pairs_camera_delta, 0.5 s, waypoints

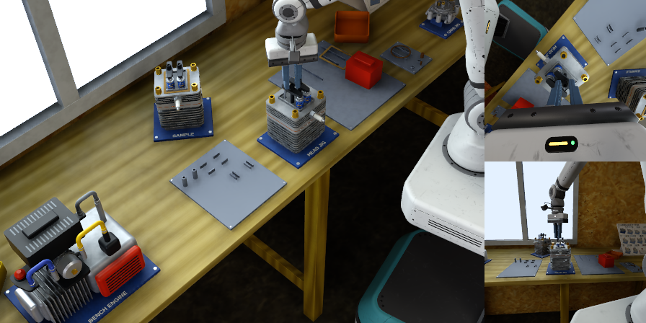R 117 -185 1588, 6 67 74, -99 12 -3, 14. Base. Camera 1247, -6 -67 -74

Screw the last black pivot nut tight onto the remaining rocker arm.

position x=+0 y=+0 z=+0 rotation rx=-1.9 ry=-20.2 rz=-21.9 grip=-8 | base forward=+0 left=+0 turn_left=+0.0
